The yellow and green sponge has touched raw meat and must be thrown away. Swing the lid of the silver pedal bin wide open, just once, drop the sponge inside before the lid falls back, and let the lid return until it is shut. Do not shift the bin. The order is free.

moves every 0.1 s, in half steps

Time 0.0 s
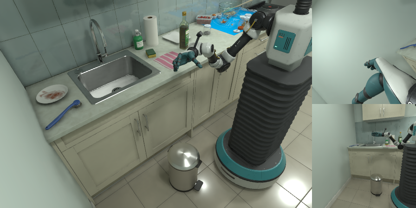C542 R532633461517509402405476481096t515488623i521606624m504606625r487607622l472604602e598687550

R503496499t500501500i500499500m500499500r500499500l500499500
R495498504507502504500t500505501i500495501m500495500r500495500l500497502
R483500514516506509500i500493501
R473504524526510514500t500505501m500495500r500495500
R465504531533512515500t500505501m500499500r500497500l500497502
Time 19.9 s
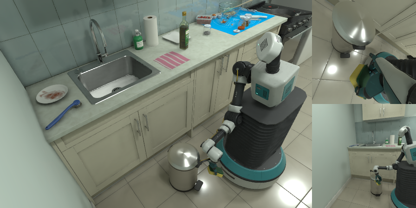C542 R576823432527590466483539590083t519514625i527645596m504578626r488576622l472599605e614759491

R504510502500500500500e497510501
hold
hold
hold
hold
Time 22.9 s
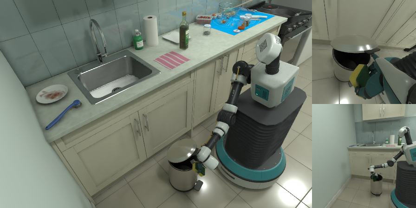C542 R548819437481598494501507600085t519514625i527649589m504578626r488576622l472599605e599747480

R444420540517504518500i498498503
R444424545516500518500i499498502
R440428547514496517500i503502497
R436434552512494516500i506504494
R432442554512496516500i508504494
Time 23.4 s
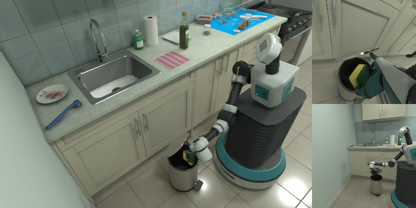C542 R533802449468595504500496600084t519514625i527647593m504578626r488576622l472599605e600751484

R427452556514496512500i508504493
R424460557514498508500i505504493
R426470558513496505500i501503495
R432478554511496506500i496502497
R438484551509496505500i491498504
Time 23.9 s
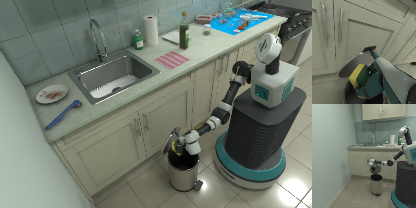C542 R514795463462591512498486599086t519514625i529651586m504578626r488576622l472599605e591750489

R457490542506496506500i489494509
R490506535506496506500i491490513
R523524529506496506500i498492510
R544536524505496503500i504497503
R552540521506498501500i506501499
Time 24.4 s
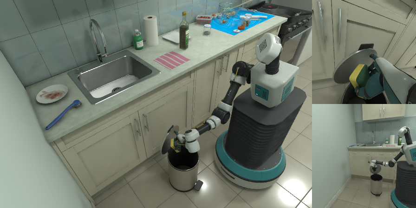C542 R515799471458590515495481598081t519514625i523641599m504578626r488576622l472599605e594755495

R559544521i505502498
R558540518504502500500i503501498
R556536514
R543526509503500499500
R525514504
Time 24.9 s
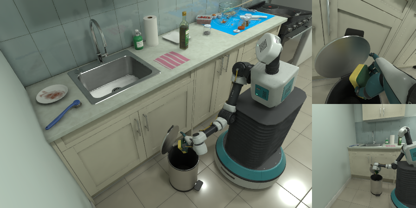C542 R527809475459589518495478597082t519514625i527643597m504578626r488576622l472599605e606762498

Ri500501500
hold
hold
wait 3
R500498500
hold
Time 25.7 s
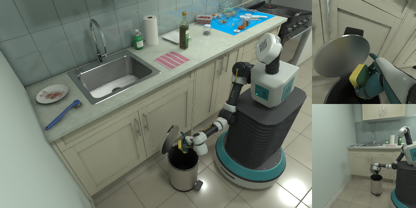C542 R527809475459589518495478597082t519514625i527644597m504578626r488576622l472599605e606762498

hold
hold
Rt497482499i498490510m500513499r500514499
Rt496480500i497492509m500518501r500518500
Rt496482499i497495506m500518500r500518499
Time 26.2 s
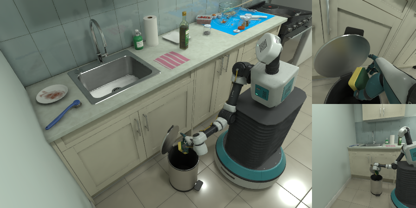C542 R527809475459589518495478597096t516500625i525637604m504590626r487588622l472599605e606762498

Rt497488498i498494505m500516499r500512499
Ri498490508r500509500
Ri499488509m500506499r500506500
Ri499487508r500506500
Ri499487507
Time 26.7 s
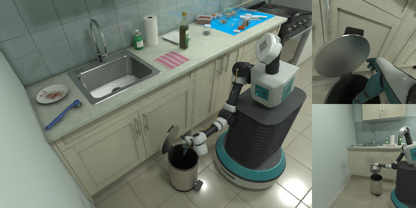C542 R527809475459589518495478597096t513488623i522621617m504606625r487604622l472599605e606762498

Ri499489505r500503500
Ri499491504
Ri500494503
Ri500496502
hold
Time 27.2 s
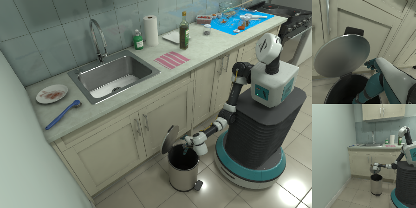C542 R527809475459589518495478597096t513488623i521606624m504606625r487607622l472599605e606762498

R496482498t502500500l500505497
R492458493501498503500
R483430489
R480414487502496505500
R473404487500496504500
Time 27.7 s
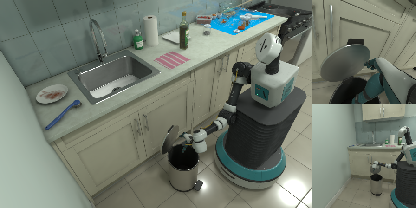C542 R524798473457589518494477597096t515488623i521606624m504606625r487607622l472604602e606761496

R472402489498496504500
R467404494498494504500
R465406497498494504500
R460418506497492501500
R454434518496490500500
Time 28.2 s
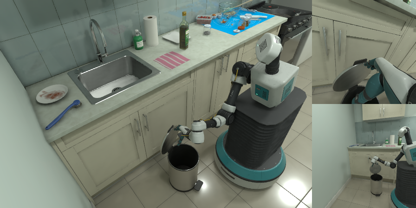C542 R516776471455588514490479597096t515488623i521606624m504606625r487607622l472604602e600757493

R451456532496488500500
R452474538495488497500
R460498535492492493500
R469518528491494491500
R483532518491496491500
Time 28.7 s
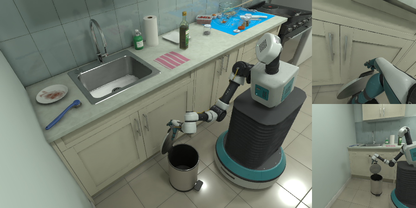C542 R505773479458590505481485597096t515488623i521606624m504606625r487607622l472604602e589757504

R497534505491498491500
R513528493
R529518484495500497500l501498501
R545514476494498499500
R552512471494496499500r497496501
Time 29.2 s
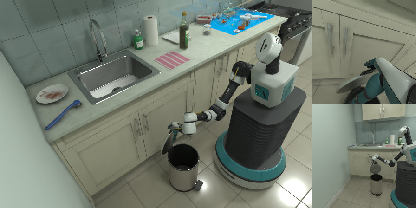C542 R508779477462592501479491597096t515488623i521606624m504606625r490610620l471604602e591758505

R554510468493496501500r497495502
R553506465490498501500l503499501
R555500462486498501500r496496502
R555494457482498504500r497496501l504500500
R552474455479498505500r497496501l504503498
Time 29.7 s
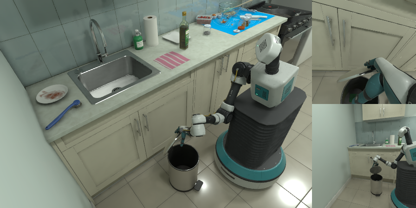C542 R521780469461592492477499597096t515488623i521606624m504606625r487608621l470601604e603762500

R543450458478496506500l505504497
R532436467482494504500r500498500l502503498
R520438476486494504500r501502500l499502499
R509452487494494503500l498502499
R504474493r501502500
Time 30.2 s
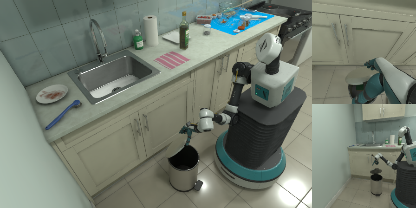C542 R527768460459588478473511596096t515488623i521606624m504606625r487607622l473604603e609761494

hold
hold
hold
hold
hold
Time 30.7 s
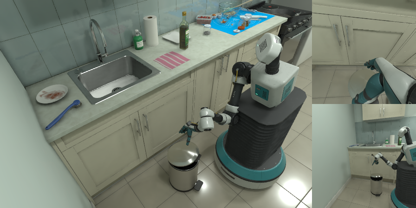C542 R527767460459588478472511595096t515488623i521606624m504606625r488607622l472603603e610761494

R503496499
hold
hold
hold
hold
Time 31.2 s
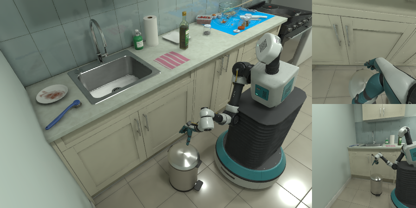C542 R527767460459588478472511595096t515488623i521606624m504606625r488607622l472603603e610761494

hold
hold
hold
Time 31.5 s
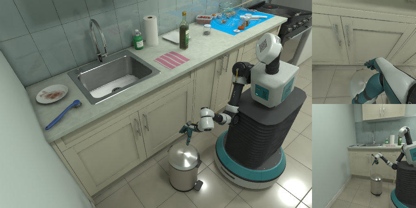C542 R527767460459588478472511595096t515488623i521606624m504606625r488607622l472603603e610761494

hold
hold
hold
hold
hold
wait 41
done
